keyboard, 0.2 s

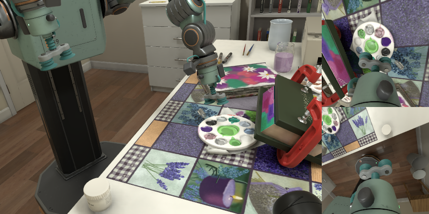R -216 168 515, 13 99 3, -51 9 -86, 40. L 124 370 670, 21 94 -25, -63 33 71, 40. Camera 1206, -4 48 87, 100 8 0

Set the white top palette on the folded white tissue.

L> a4 r4 w4
